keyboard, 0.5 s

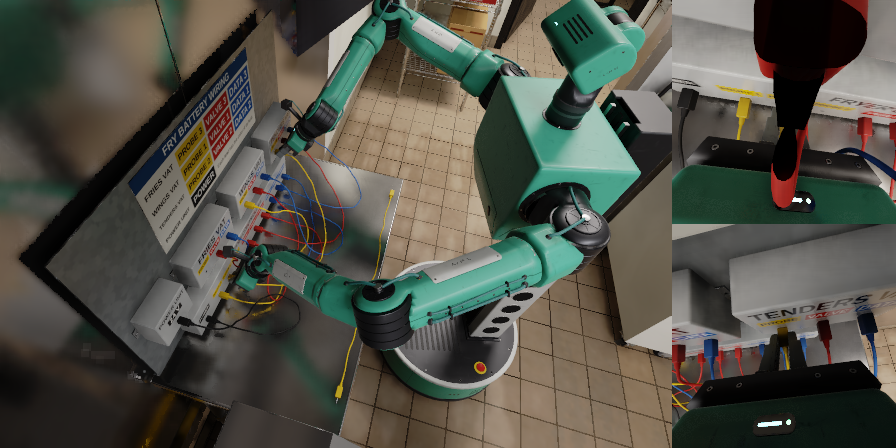R -125 837 921, -59 79 16, 27 0 96, 14. L -234 982 547, -58 79 17, 28 0 96, 14. Base. Camera 1043, 4 79 61, 100 -5 0

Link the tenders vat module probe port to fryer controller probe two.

R> a8 w2 z14 L> r1 z14 B -1 0 0.0
